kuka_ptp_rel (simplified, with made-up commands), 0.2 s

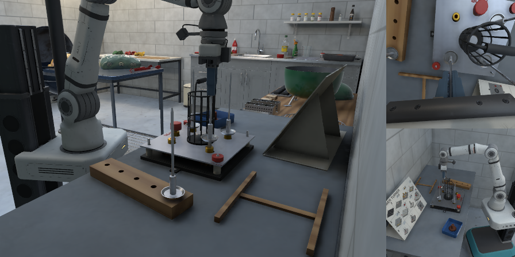R joints 21 16 89 0 76 -10, 538 -186 212, 0 0 -100, 19 98 0, 5. Torso joints 377. Base. Camera 565 -950 356, -9 94 -31, 99 10 1

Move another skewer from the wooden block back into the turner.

PTP_REL {A1 0.01, A2 0.13, A3 0.53, A4 0.00, A5 -0.66, A6 -0.01}
GRIP(0.5)
